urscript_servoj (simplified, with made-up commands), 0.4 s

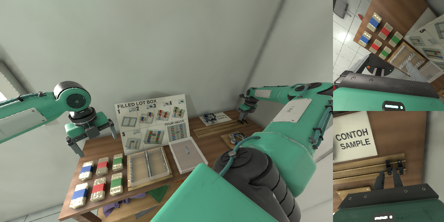R joints 44 105 -83 56 122 -67 -29, 200 -936 55, 0 0 -100, -44 -90 0, 24. L joints 99 11 -84 98 99 -96 88, 497 -65 235, 0 0 -100, 0 -100 0, 110. Torso joints 541. Base. Camera 118 -65 588, 59 -56 -58, -69 -73 0
right: servoj([0.7685, 1.8325, -1.4453, 0.9773, 2.1365, -1.1612, -0.5092])
right: rq_move(200)
left: servoj([1.7198, 0.1886, -1.4687, 1.7093, 1.7337, -1.6767, 1.5374])
left: rq_move(0)
set_torso([0.541])
set_base([0.000, 0.000, 0.0000])

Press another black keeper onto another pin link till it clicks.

right: servoj([0.7697, 1.8180, -1.4600, 0.9608, 2.1440, -1.1507, -0.5169])
left: servoj([1.7197, 0.1881, -1.4689, 1.7085, 1.7340, -1.6771, 1.5372])
set_base([0.000, 0.000, 0.0002])
